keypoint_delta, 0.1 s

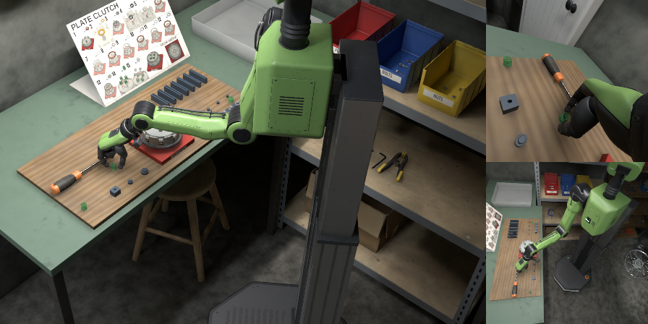R -344 1433 1486, 0 100 0, -99 0 11, 15, tips 15 26 124, 15 68 126, 6 44 74, -10 40 66. Base. Camera 2317, 3 69 73, 100 -4 0

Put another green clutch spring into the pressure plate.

R500500500492499502507499500t500505500i500493500m500500500r500500500 B500500500
